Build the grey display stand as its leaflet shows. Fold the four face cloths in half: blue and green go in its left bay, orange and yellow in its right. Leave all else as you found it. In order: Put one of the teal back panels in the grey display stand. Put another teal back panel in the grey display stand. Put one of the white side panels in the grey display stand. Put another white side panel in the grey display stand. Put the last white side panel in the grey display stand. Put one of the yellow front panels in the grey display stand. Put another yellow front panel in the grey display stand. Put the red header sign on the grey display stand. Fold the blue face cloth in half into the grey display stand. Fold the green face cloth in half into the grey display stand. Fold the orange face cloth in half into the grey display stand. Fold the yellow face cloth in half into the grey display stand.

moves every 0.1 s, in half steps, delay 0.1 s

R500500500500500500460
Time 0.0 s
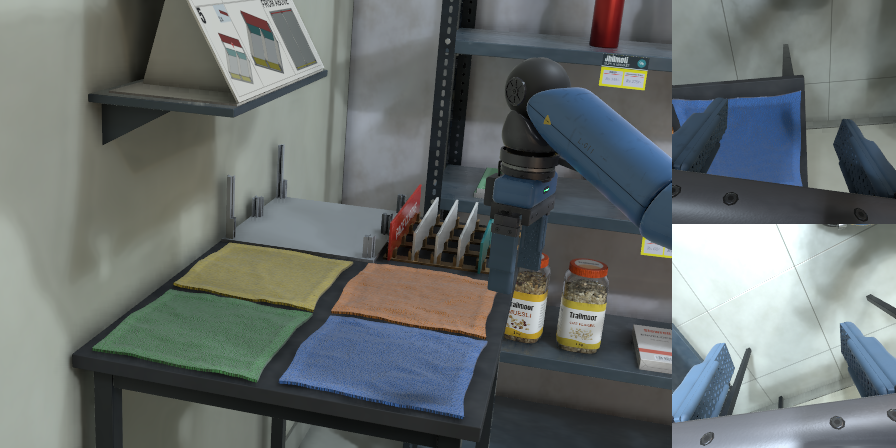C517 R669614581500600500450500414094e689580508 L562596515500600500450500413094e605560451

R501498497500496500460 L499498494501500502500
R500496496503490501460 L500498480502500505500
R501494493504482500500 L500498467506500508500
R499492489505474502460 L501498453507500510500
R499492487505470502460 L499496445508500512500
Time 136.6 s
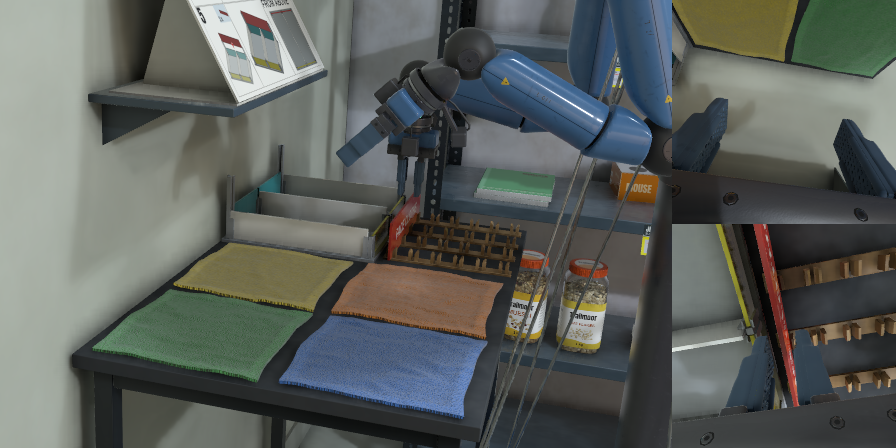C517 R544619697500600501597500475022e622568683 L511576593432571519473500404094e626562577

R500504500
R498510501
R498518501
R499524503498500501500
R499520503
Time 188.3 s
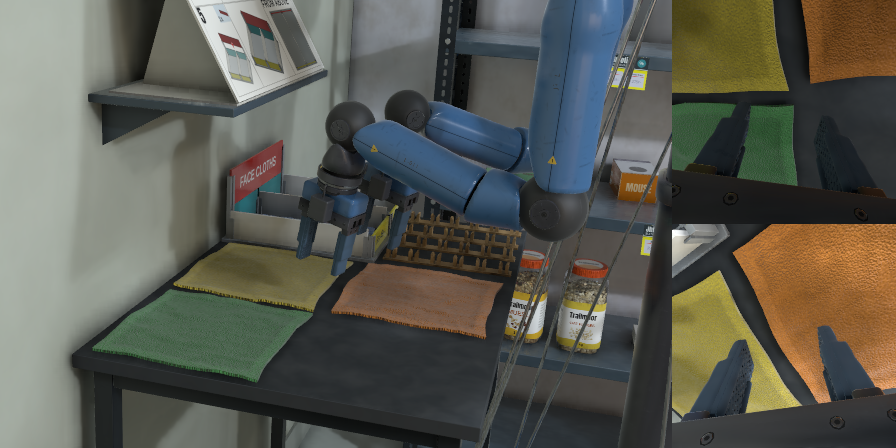C517 R523622624485598509584518449058e607581651 L501622587485598509584518449058e581582553

B497529568
B498526561
B499522552
B499517541
B500512529
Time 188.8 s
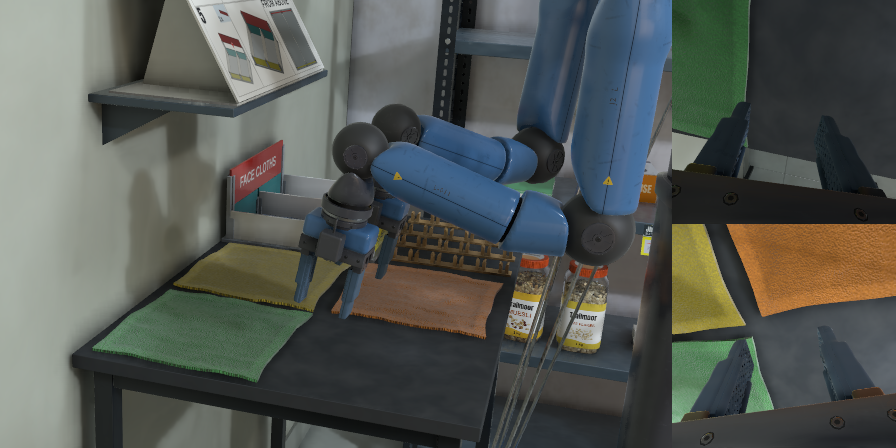C517 R517622587483598506594518471058e590581632 L503622545483598506594518470058e589582531

B500506515
hold
hold
hold
hold
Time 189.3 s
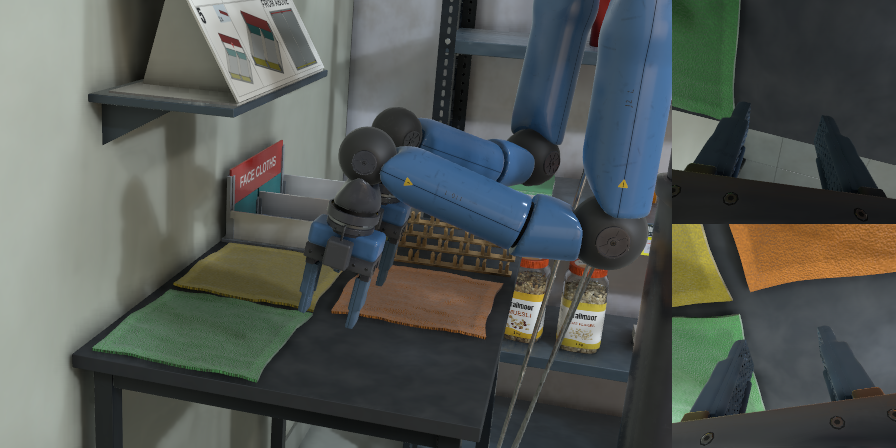C517 R517622582483598505595518474058e588581627 L505622540483598505595518474058e592582526

hold
hold
hold
hold
hold
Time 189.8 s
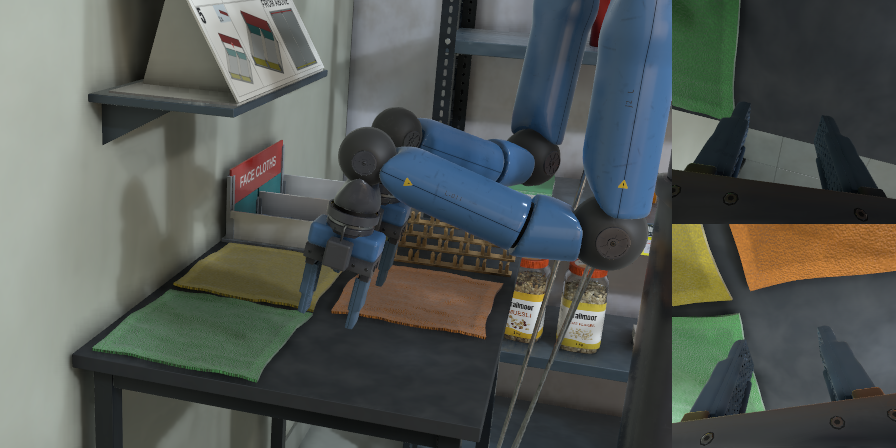C517 R516622581483598505595518474058e588581627 L505622539483598505595518474058e592582526

R482502504 L482502504
R461508507 L459508508
R439514510499502498500 L437514511499500498500
R421518514 L421518514
R414520515499500498500 L414518515499502498500
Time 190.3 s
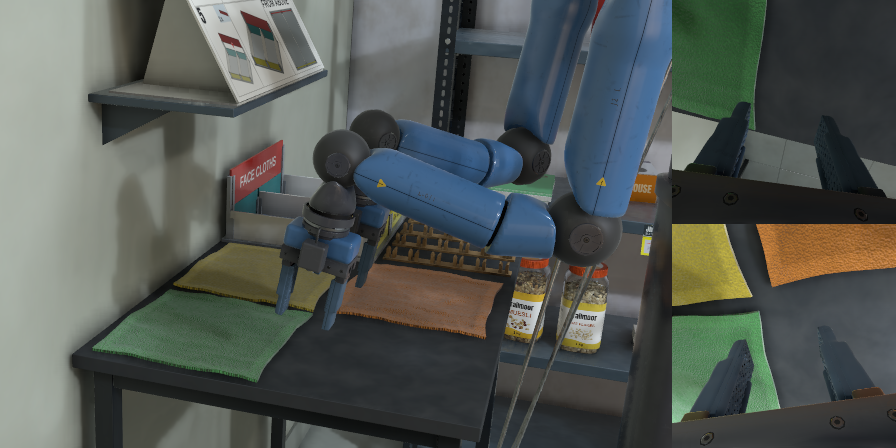C517 R506624583484599505595517473058e583580625 L495624541484599504595517474058e584582527

R416520514498500496500 L416520514498502496500
R418520513498500495500 L418520513498500495500
R420522512498500492500 L418522513498500492500
R420526512498500490500 L420524512498500490500
R422526512498502490500 L422526512498500490500
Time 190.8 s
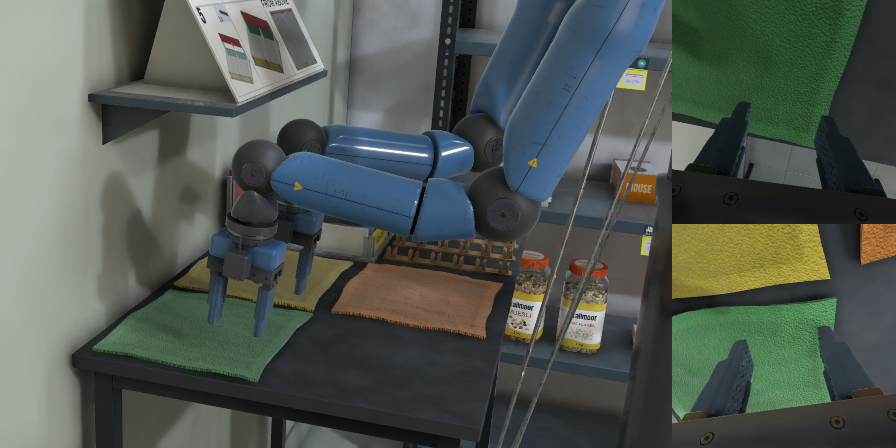C517 R483631587490599503596510473058e564574619 L471631545490599503596510473058e559576531

R433526511495502489500 L431528512497502488500
R443526511495500489500 L441526511497502488500
R454524510498500490500 L454524510496500491500
R472522506 L476524505
R492522502 L492522502
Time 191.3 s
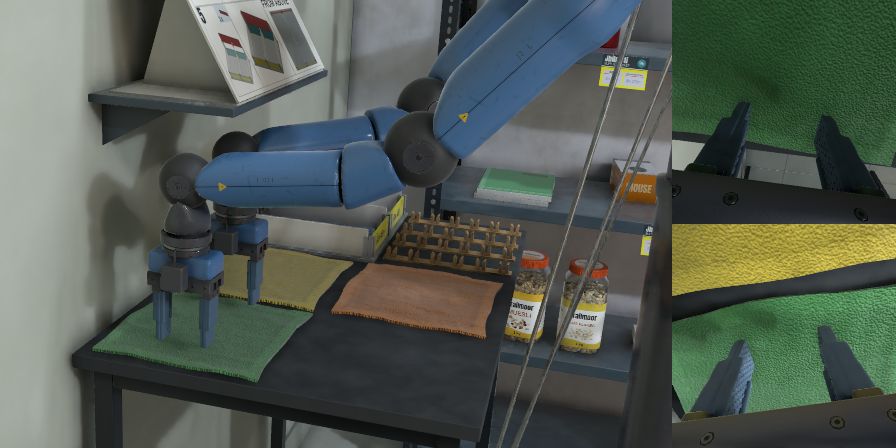C517 R466638589500600500596500472058e541560615 L454638548500600500596500472058e532561536

R503518501 L500518500
R503512501 L503512501
R500508500 L503508501
R500506500 L500506500
R500506500 L500506500
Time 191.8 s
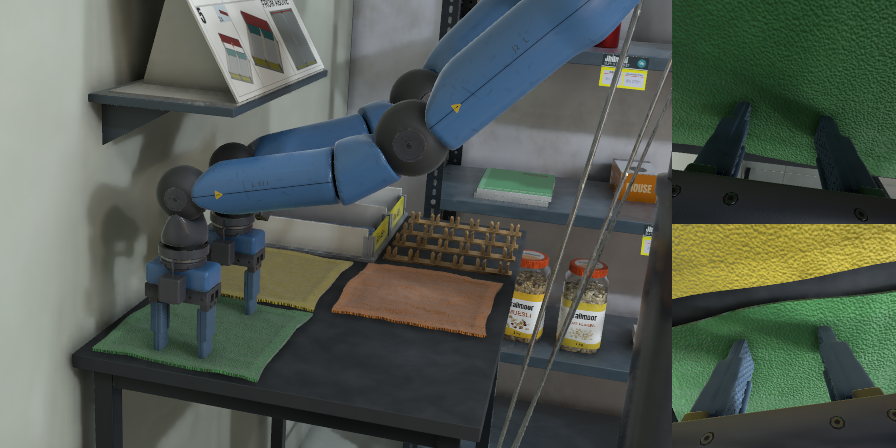C517 R466642590500600501596500472058e537557614 L454642548500600500596500472058e529557536

hold
hold
R500504500500500500494 L499502498500500500495
hold
L500502500
hold
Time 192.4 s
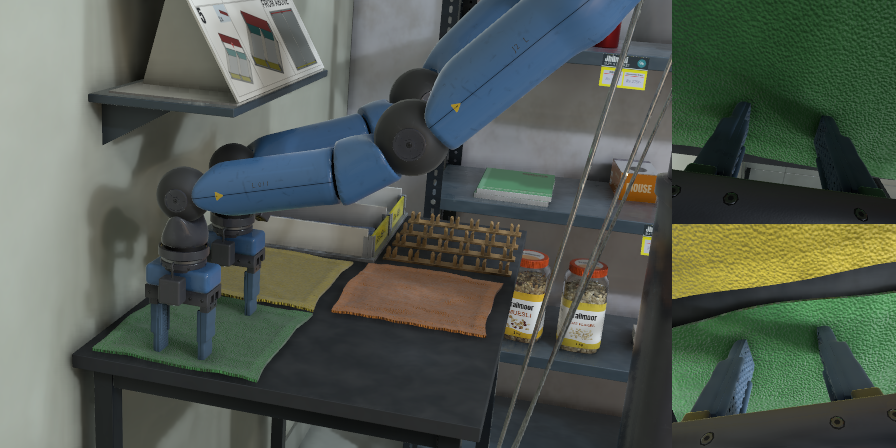C517 R466642590500600500596500472053e537557614 L454642548500600500596500472058e528557536

hold
hold
hold
hold
R500504500500500500494 L499502498502500499493
hold
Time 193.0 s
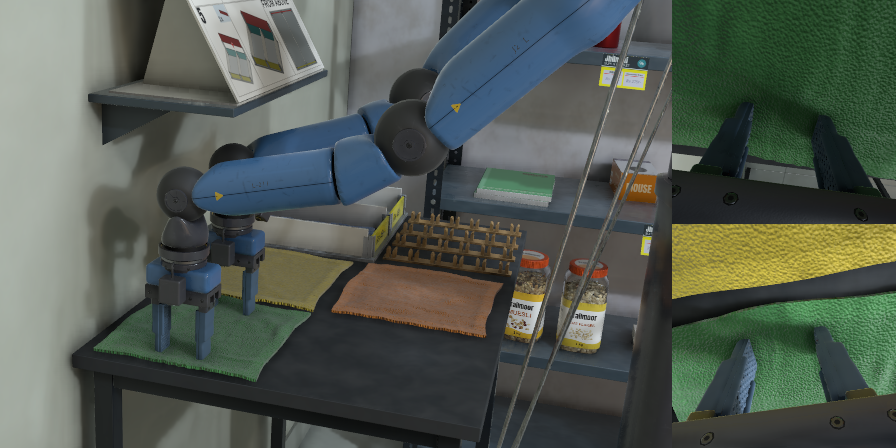C517 R466642590500600501596500472053e537557614 L454642548500600500596500472047e528557536

hold
hold
hold
hold
R501504502500500500493 L500502500498500501494
hold
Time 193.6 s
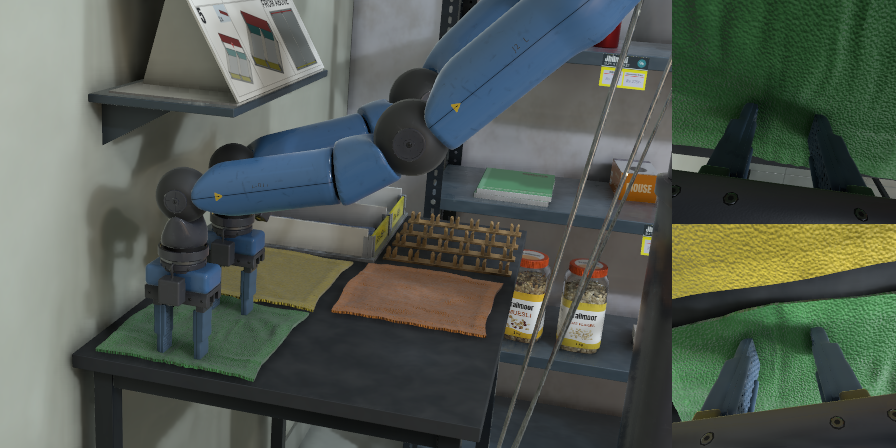C517 R466642589500600500596500472047e537557614 L454642548500600500596500472046e528557536

hold
hold
hold
hold
R502504499500500500494 L499504498499500498494
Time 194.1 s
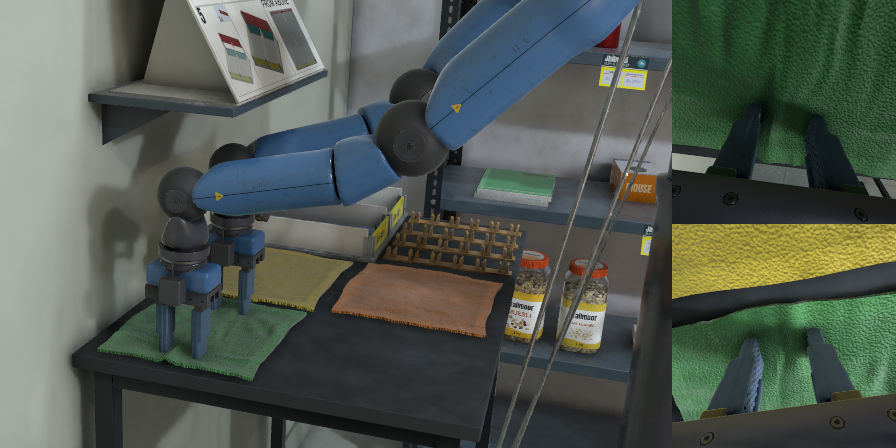C517 R466642589500600500596500472041e537557614 L454642548500600500596500472041e529557536

hold
L500502500500500500500
hold
hold
hold
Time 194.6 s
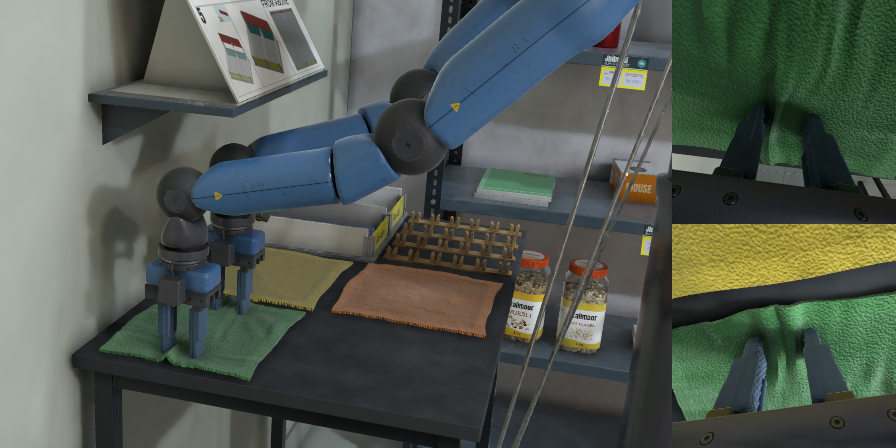C517 R466642589500600500596500472035e537557614 L454642548500600500596500472035e528557536

R501504502499500498493 L500504500500500500494
hold
R501504502500500500500
hold
hold
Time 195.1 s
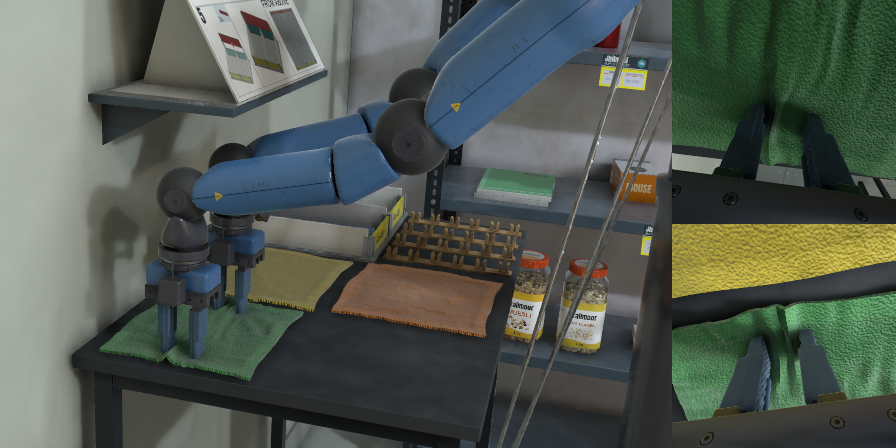C517 R466642589500600500596500472029e537557614 L454642548500600500596500472031e528557536

hold
R501504502500500500494 L500502500500500500493
hold
hold
hold
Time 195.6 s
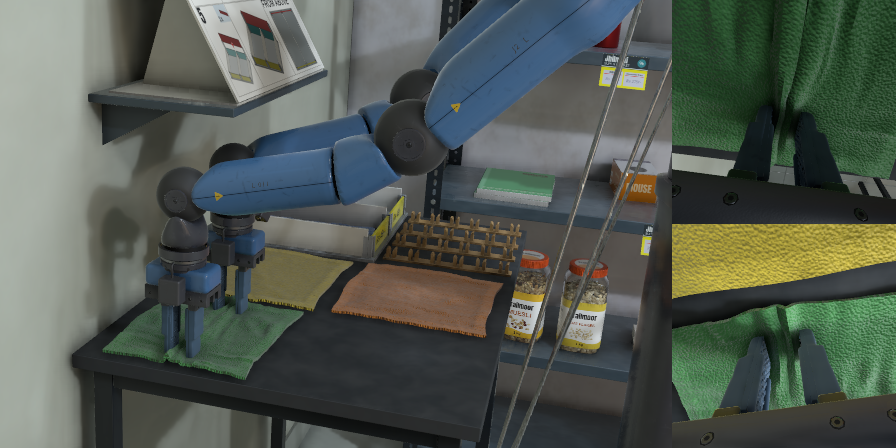C517 R466642589500600500596500472029e537557614 L454642548500600500596500472023e528557536

hold
hold
R501504502502500499494 L502502499500500500494
hold
hold
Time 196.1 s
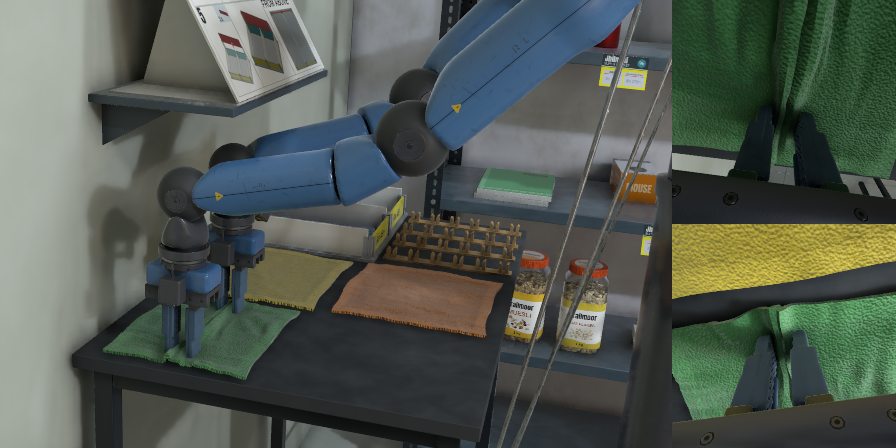C517 R466642590500600500596500472017e537557614 L454642548499600500596501472022e529557536

hold
R503504501500500500493 L500502500499500498493
hold
R503504501500500500496 L500502500500500500496
hold
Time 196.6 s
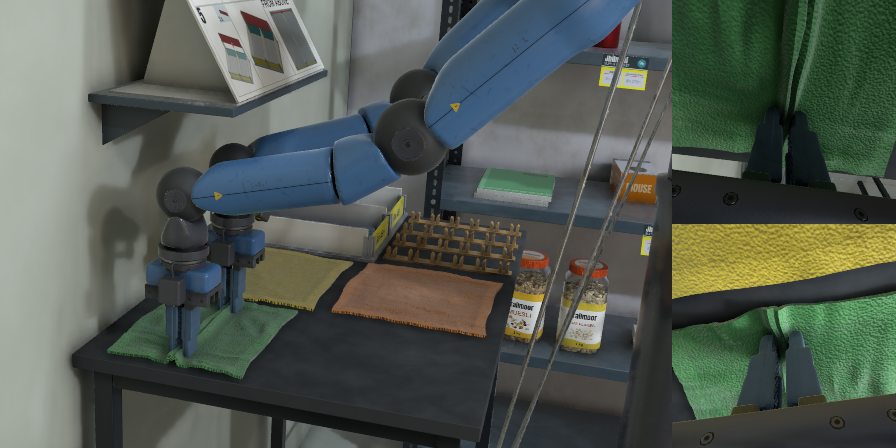C517 R466642589500600500596500472008e537557614 L454642548500600500596500472007e528557536

R503504501499500498497
hold
L499502498500500500497
L499502498500500500504
hold
hold
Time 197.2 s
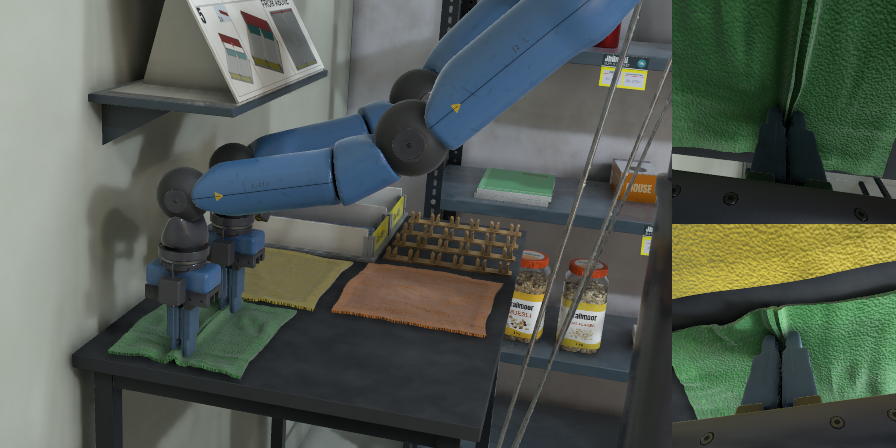C517 R466642589500600500596500472007e537557614 L454642548500600500596500472007e528557536

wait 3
R500496500501500502500 L500494500501498502500
R500486500502500505500 L500484500502498505500
R502472499506498513500 L499472498504500514500
R504464500507498521500 L502464499506500522500
R506466499507500525500 L506464499506500523500
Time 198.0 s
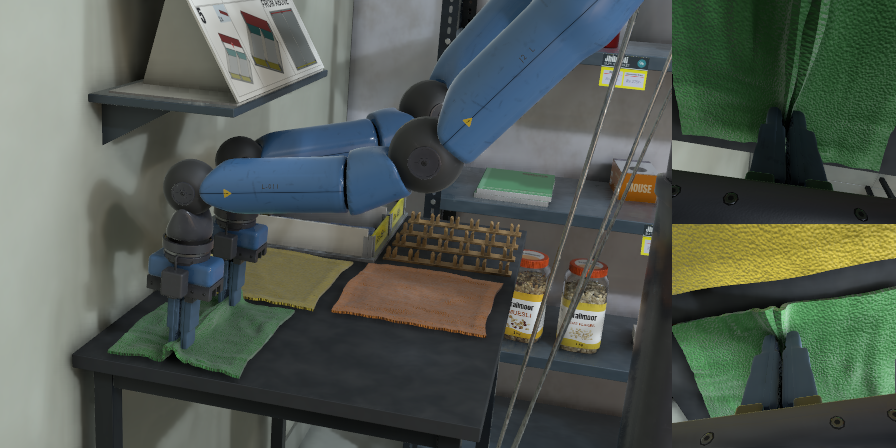C517 R466638589493600502596508472007e542561615 L454638548493600502596508472007e534562535

R506470499507500525500 L506470499507500525500
R506472499507500525500 L505472498507500525500
R506470499507500525500 L505470498507500525500
R508466498509500524500 L508466498508500527500
R512462497509500524500 L512462497508500527500
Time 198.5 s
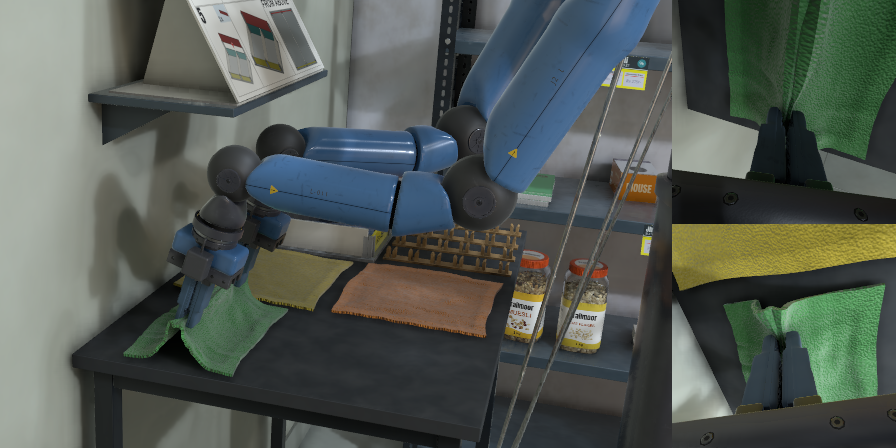C517 R467629589469595509591532474007e557571617 L455629547469595509591532474007e551573532

R520456495507500525500 L519456493507500525500
R528448494507500525500 L525448493506500523500
R534446493507500521500 L534446493507500521500
R541450492505500515500 L541448492505500515500
R549456491 L546456490
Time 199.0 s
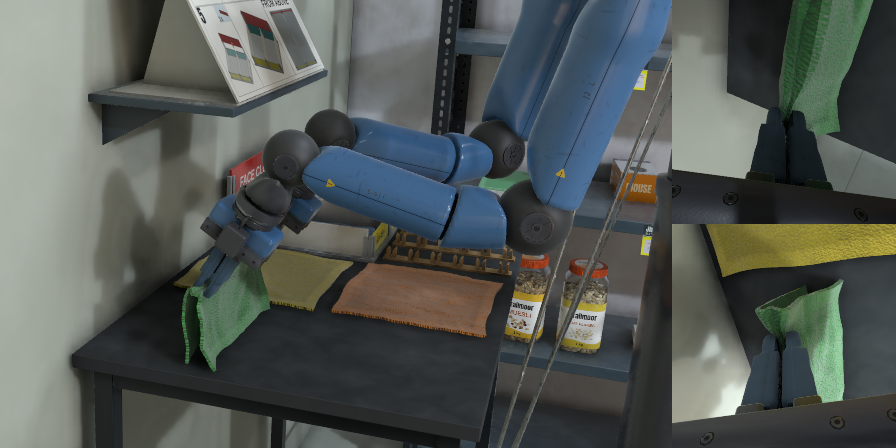C517 R475616587450585514582552476007e571577619 L463616546450585515582552476007e569579529

R552460489499500498500 L552462489499500498500
R557466489498500492500 L559466489498500492500
R561472490498500490500 L563472489497500488500
R565478488498500490500 L565478488497500488500
R567480489497500488500 L567482489497500488500
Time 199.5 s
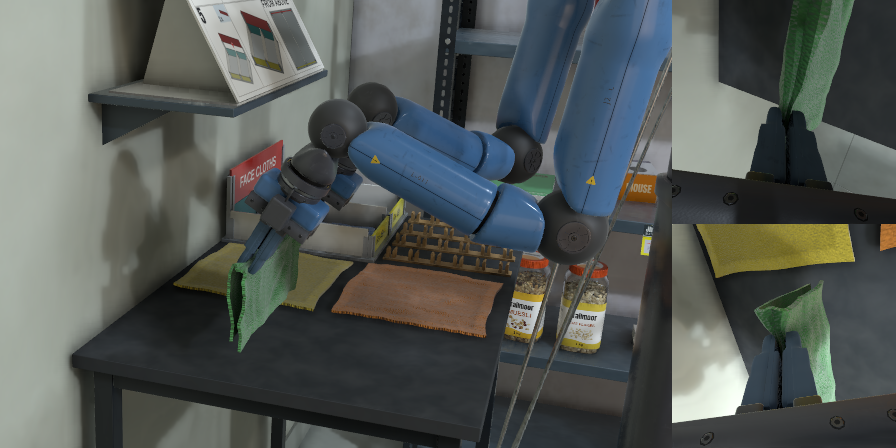C517 R491606585453588513584548476007e579579622 L479606543453587514584549476007e580581527

R568484491497500488500 L568486491497498488500
R567486493497500488500 L569488493496498486500
R568490495499498487500 L569490493496498486500
R566494494499498487500 L568494495497498488500
R554496497498500490500 L557498496495500489500
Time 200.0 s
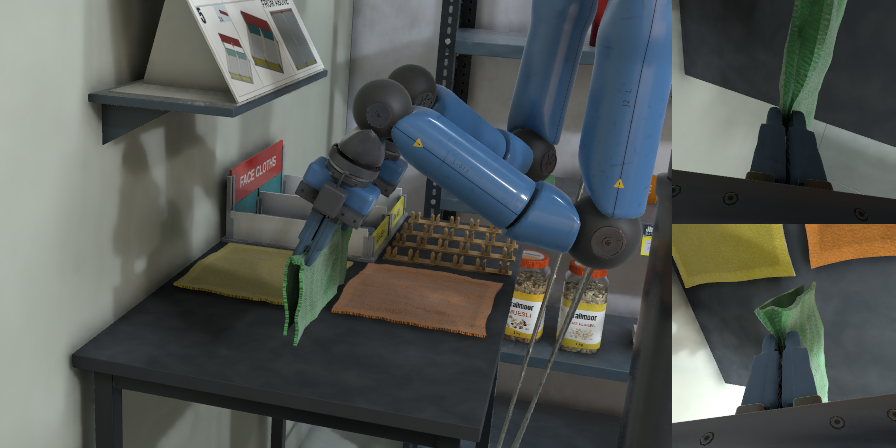C517 R510602583463592510589539475007e585581625 L498602541462592511589539476007e590582526

R539498498497500493500 L540500497496500491500
R520500500 L522502499
R504500500 L506502499
R499500498501500497500
hold
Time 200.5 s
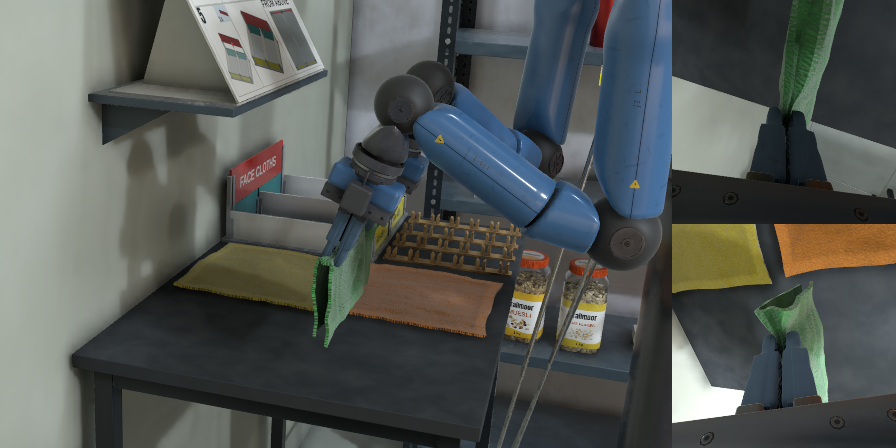C517 R517602582466594509590535475007e589581627 L505602540467594509590535475007e596582526

R500500500
hold
hold
hold
hold
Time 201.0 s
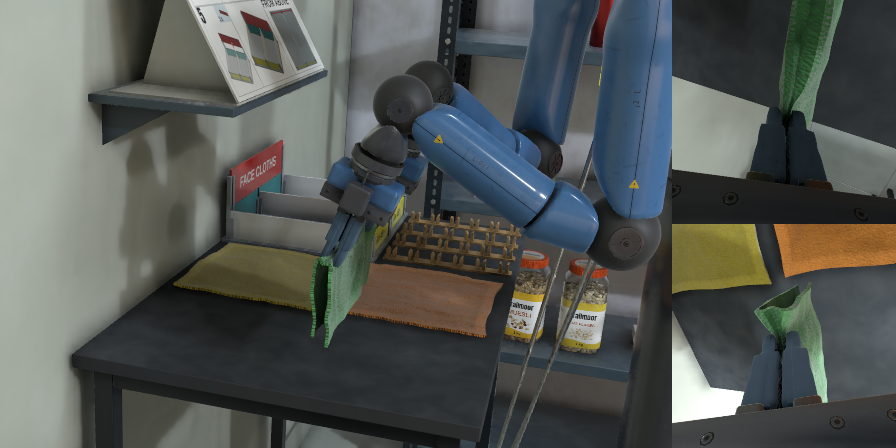C517 R517602582467594509591534475007e588581626 L505602540467594509590535475007e596582526

hold
hold
hold
hold
hold
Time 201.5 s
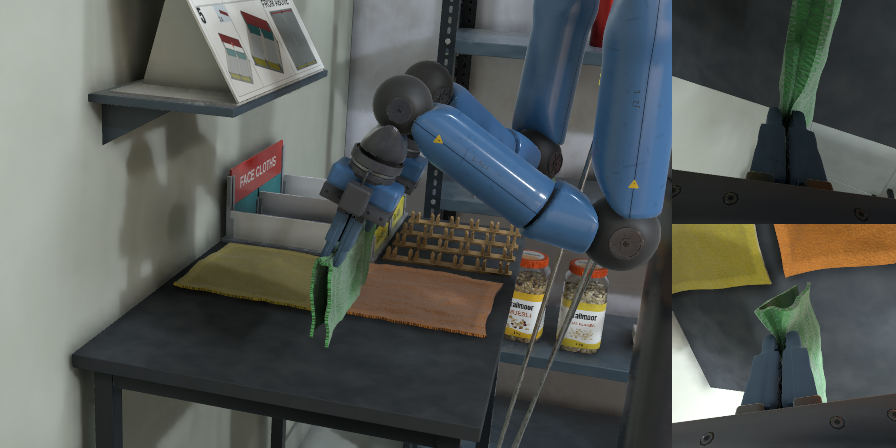C517 R517602582467594509591534475007e588581626 L505602540467594509590535475007e596582526

hold
hold
hold
hold
hold
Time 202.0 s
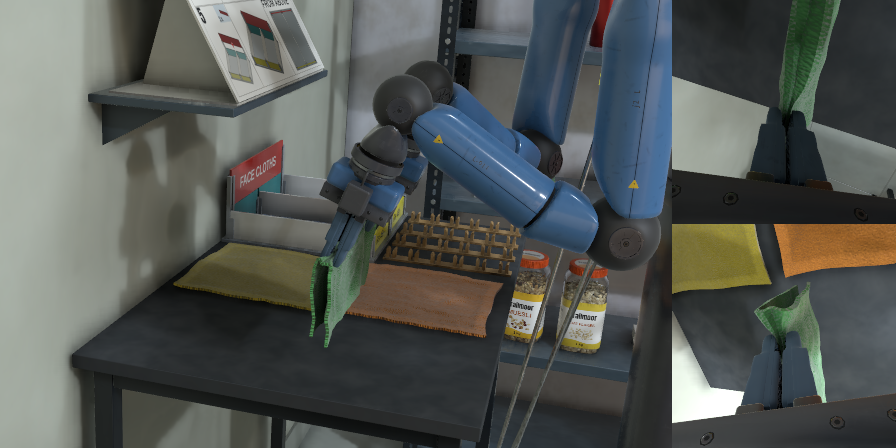C517 R517602582467594509591534475007e588581626 L505602540467594509590535475007e596582526

hold
hold
hold
B500498495
B500493483
L501498502499500498500 B500486469
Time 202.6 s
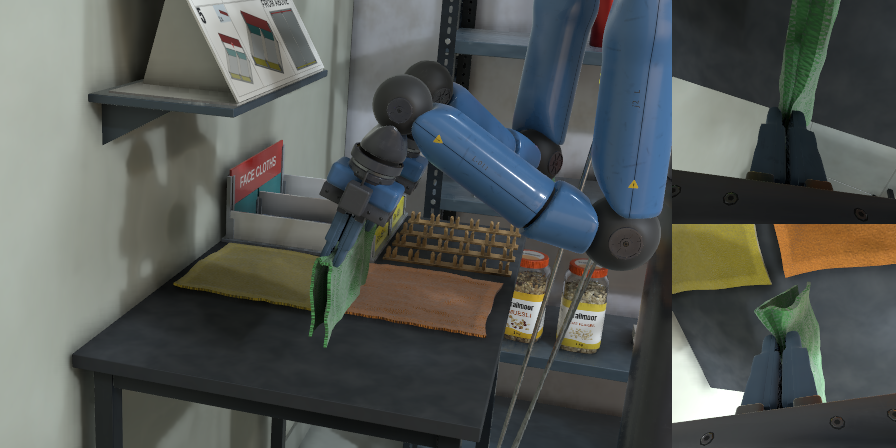C517 R517602583467594510590534475007e588581627 L505602541467594509590535475007e596582526

B499480456
B499475446
B499472437
B498469431
L502500499 B498468428
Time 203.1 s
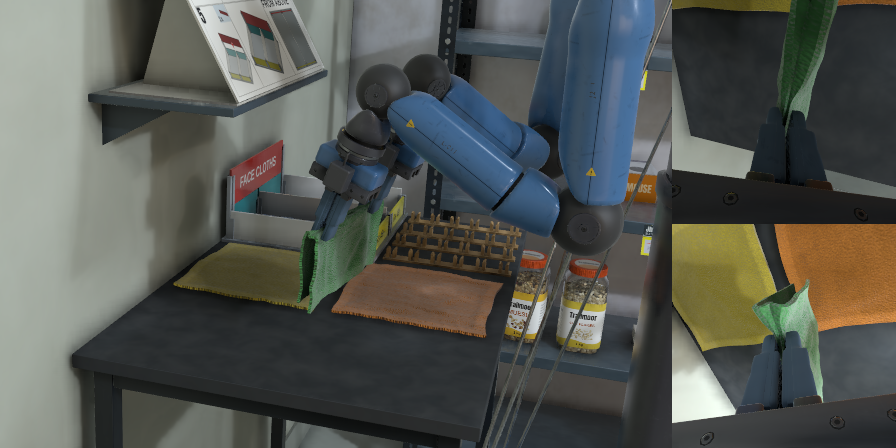C517 R520602611469594515585534459007e599581642 L501602572469594515585534459007e587582541

B498469428
B498470430
B498472435
B499475443
B499479452
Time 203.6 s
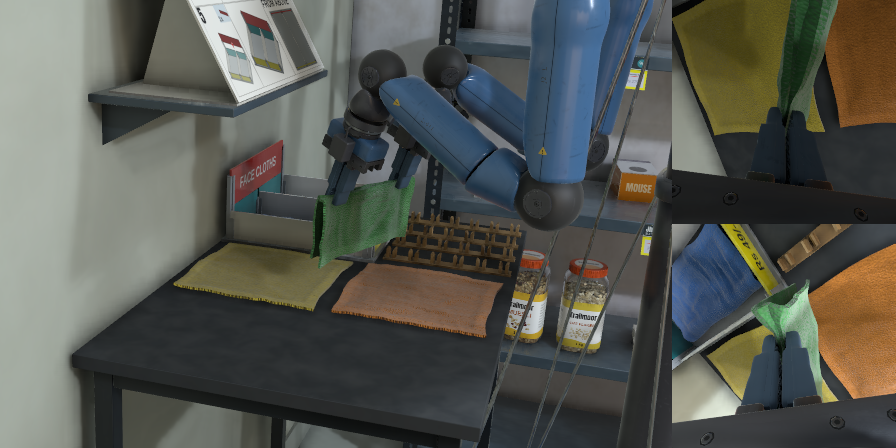C517 R536602652475594523571534438007e619581660 L507602619474594522571534438007e581582566

B499484464
B500491478
B500497491
hold
hold
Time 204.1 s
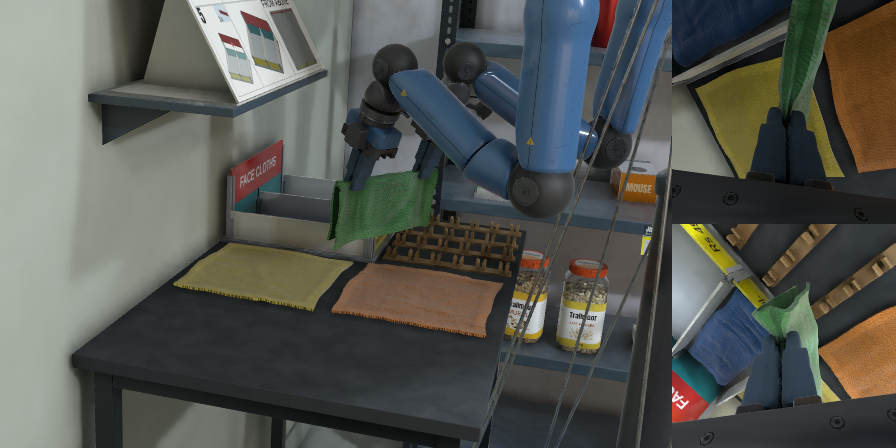C517 R546602668477594525563534430007e630581666 L514602639477594525563534430007e581582578

hold
hold
hold
hold
hold
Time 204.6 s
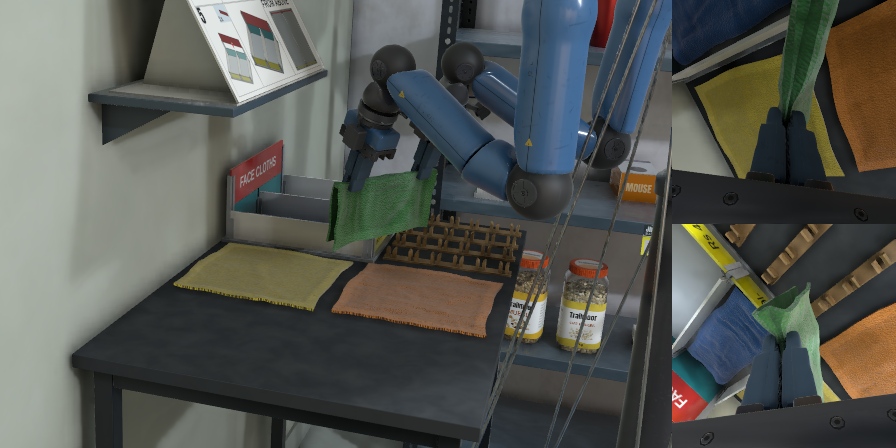C517 R545602667478594526563534430007e629581666 L513602639477594525563534430007e581582577

hold
hold
hold
hold
hold
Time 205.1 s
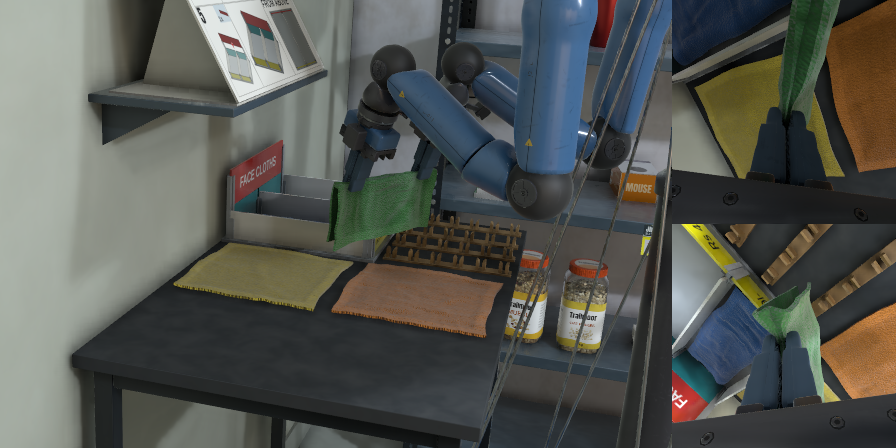C517 R545602667478594526563534430007e630581666 L513602638477594525563534430007e581582577

hold
hold
R506498508496504502500 L500498513498504501500
R510494517491510504500 L501494530495510502500
R515492528485514505500 L502492547491516504500
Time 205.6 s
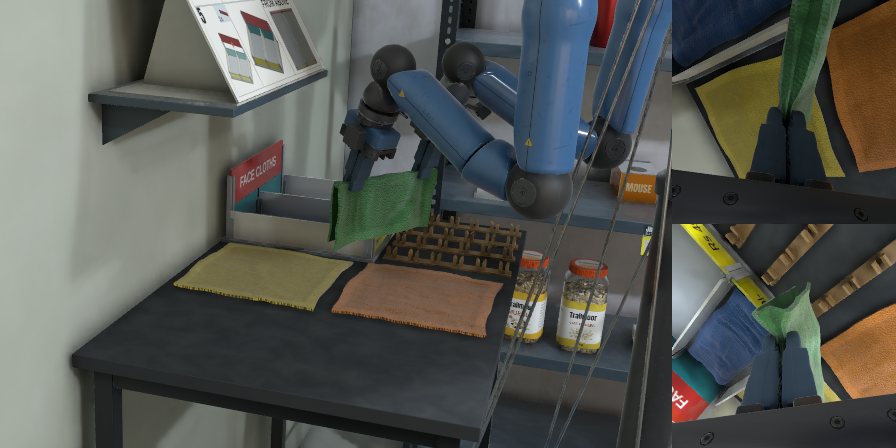C517 R546602668477594525562534429007e630581666 L513602640477594525562534429007e580582578

R519492537481516507500 L500492562491518504500
R518492540482518508500 L497490570491520504500
R514492540484520507500 L495490571489522505500
R511494539485522505500 L494492569488522503500
R509494538486524504500 L494494569488522503500
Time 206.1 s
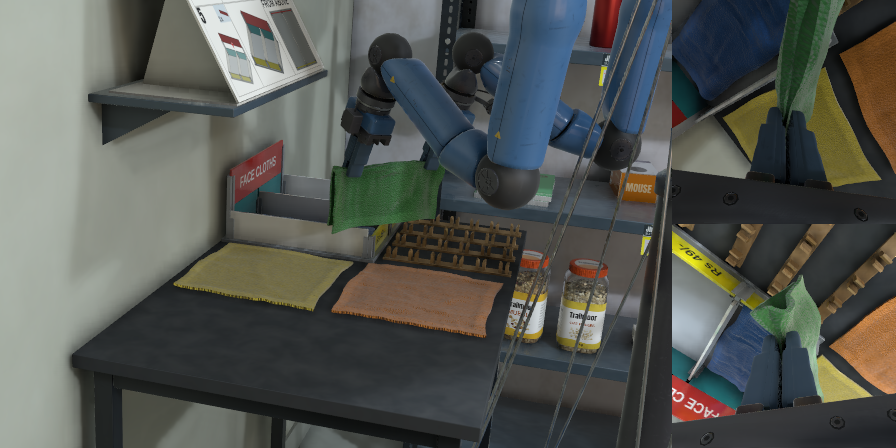C517 R550600678474596513549525416007e635582668 L512599656477595520548529417007e570581590

R507496539486524504500 L490496570489522505500
R503498540487524501500 L489496571488522503500
R497498541487524501500 L486496575488524503500
R491498542488524503500 L480498575488524503500
R486498542488524503500 L475498575488524503500
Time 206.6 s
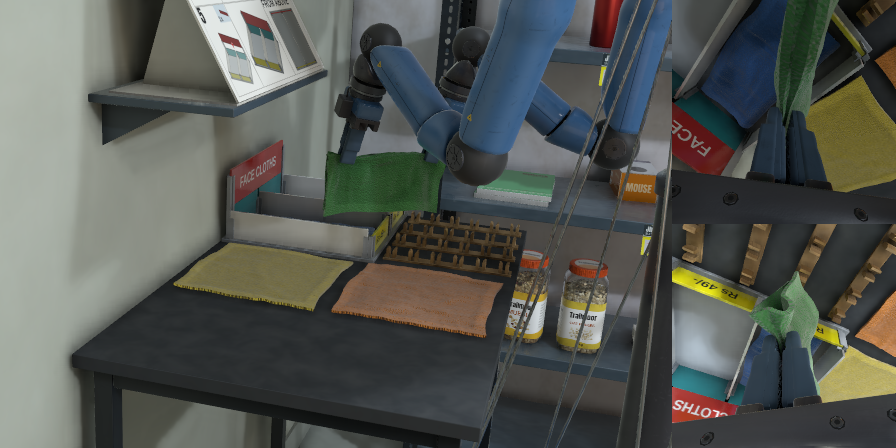C517 R551599689474596506528514405007e634582669 L510598676478597513528519406007e560576608

R481498540490524502500 L472498574488524503500
R475498538490524502500 L469498576489524505500
R471498537492524502500 L465498573491524504500
R467498537494526501500 L463498572491524504500
R461500535494526501500 L461498573492526506500
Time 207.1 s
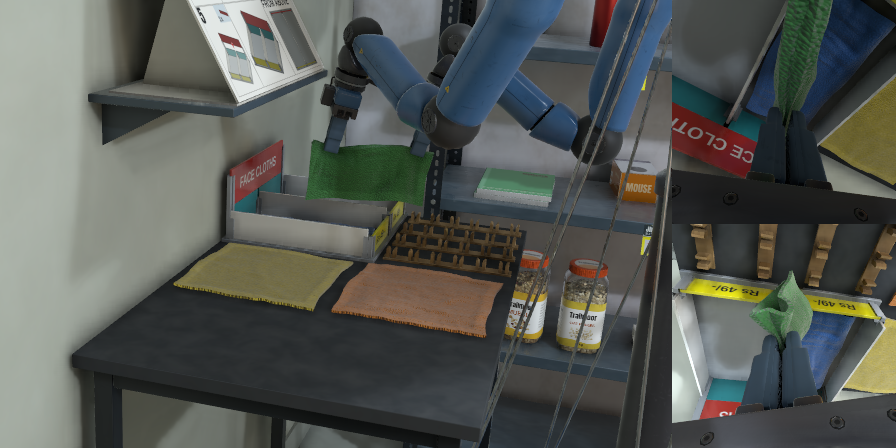C517 R545598700472596503506505400007e627581673 L502598697478597507506509401007e551565627

R454500534496526500500 L456500573492526506500
R449502532496526500500 L451502571494524505500
R442508527497524499500 L445508563495524504500
R438516519500522500500 L442516551497522503500
R453526508500516500500 L457526531501516502500
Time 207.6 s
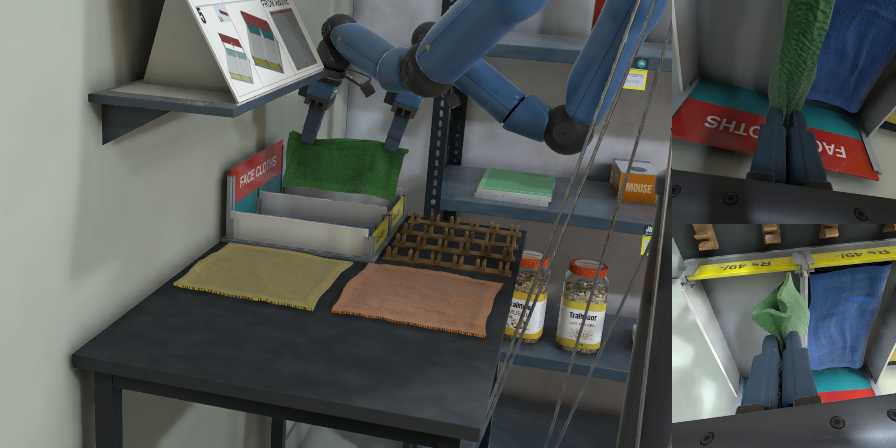C517 R531600709474596505482500402007e614577679 L489599717476597505482500402007e542546644

R472534497499508498500 L474532510503508501500
R486528484499504498500 L485530491501504502500
R492520473 L490520478500502500500
R492520464499500498500 L491520467
R491524460 L491524462
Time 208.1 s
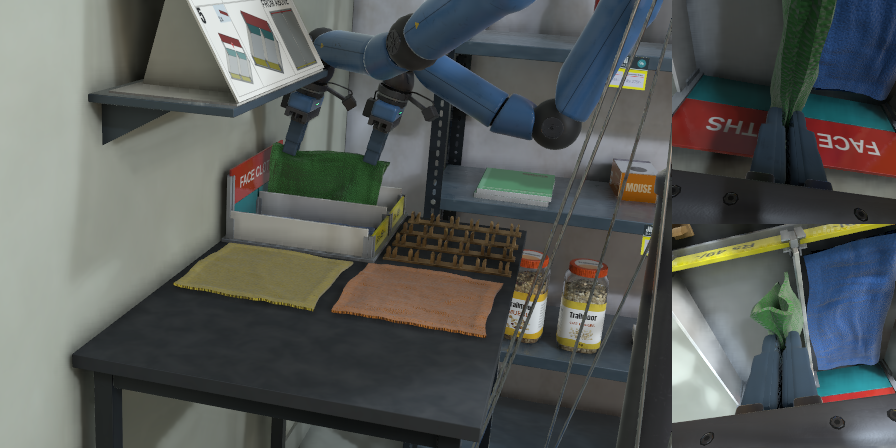C517 R523607708475597506474500403007e610576679 L481607719476597506475500403007e537539647

R490526458501500497500 L489528461499500498500
R491528460 L487528462
R489530461498500496500 L488528464
R491530462 L490530465503500501500
R492528464498500496500 L490530465
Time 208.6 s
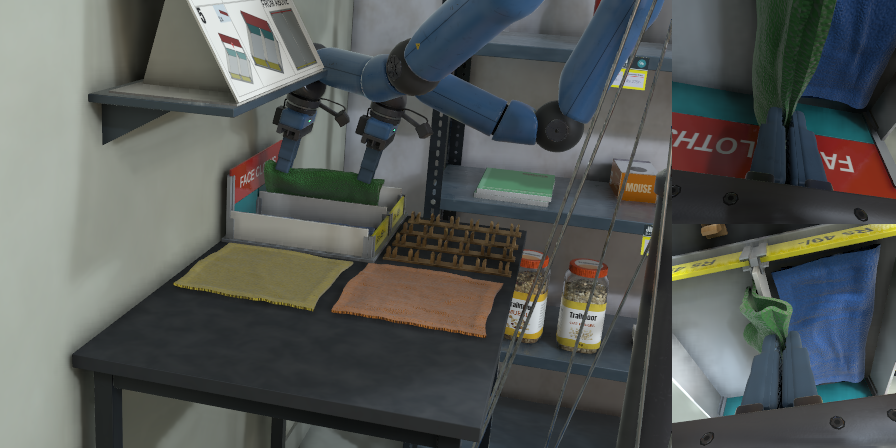C517 R520615697478597506475500403007e609576676 L478614708477597506475500403007e537548639

R492530464 L490530465504502500500
R490530465499502498500 L490530465
R492530464 L491532467504500498500
R491530467504500498500 L489530467507500497500
R491530467505500498500 L491530467509502496500
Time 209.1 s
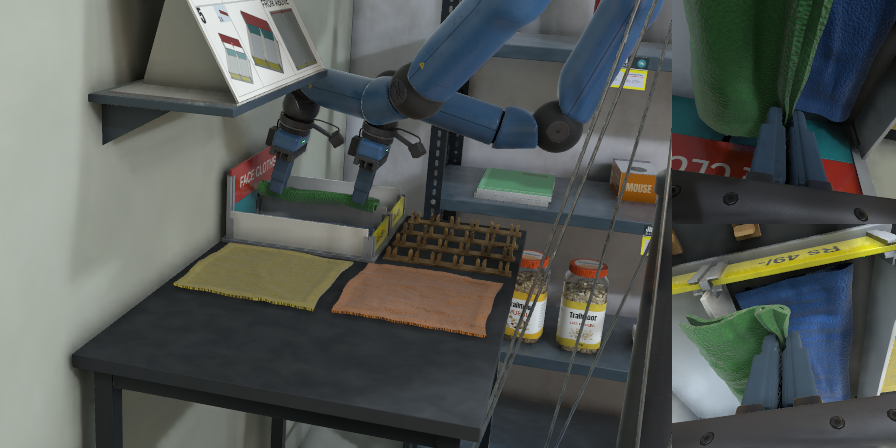C517 R518623687480598506474500403007e608576673 L476623698478597509475504403007e538557631

R491528467508500498500 L489530467511500495500
R491530467510502498500 L492530468511500495500
R491530467510502498500 L491530467513502494500
R492528468508500498500 L490530469513502494500
R495522476506500499500 L494522477511500495500
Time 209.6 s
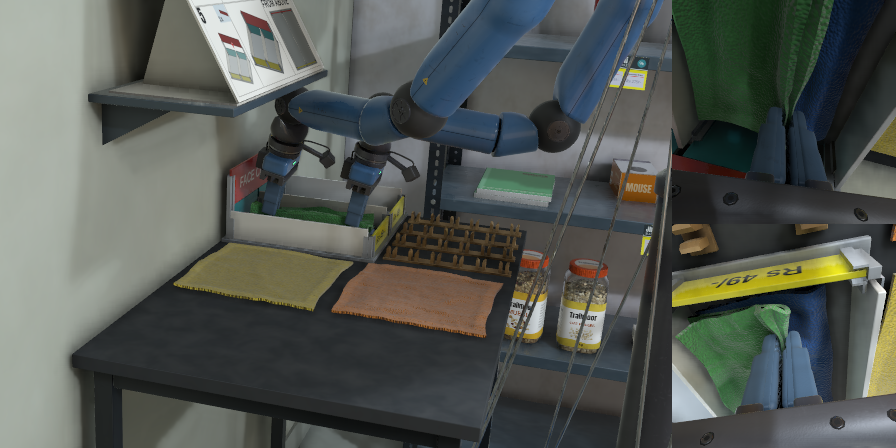C517 R515632678482597514474509404007e606575669 L473631689483597519475514404007e538563621

R497514484504500498500 L495514485508500498500
R498506492502500499500 L498508492504500500500
L499502498502500499500
hold
hold
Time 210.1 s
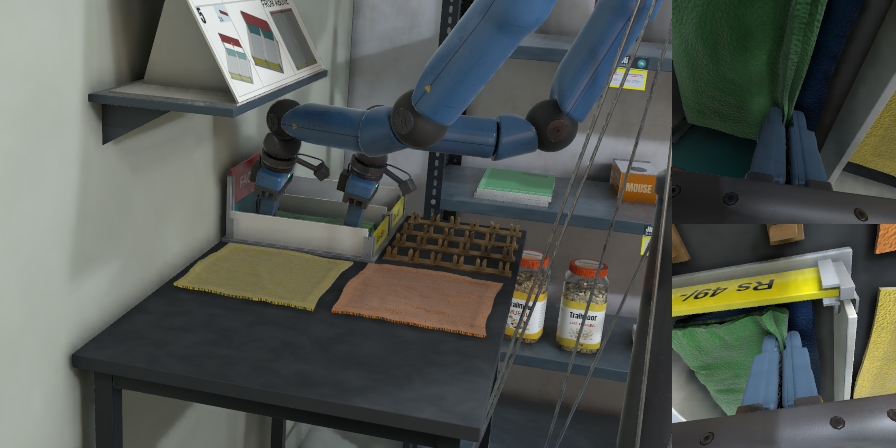C517 R514635674483597517475512404007e604574667 L472635685485596525475521405007e539565617

R502500499500500500519 L500500500500500500519
hold
L500498500
hold
hold
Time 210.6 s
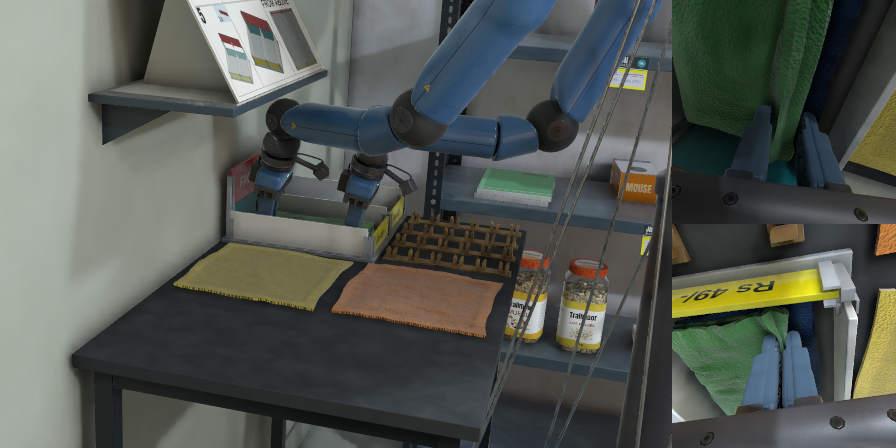C517 R515635674483597516475512404013e605574667 L472635686485596525475521405026e538565617

hold
R500498500
R499492498499500503500 L501494497
R498484495496500506500 L499486494497498503500
R499472494492500512500 L499472494489498509500
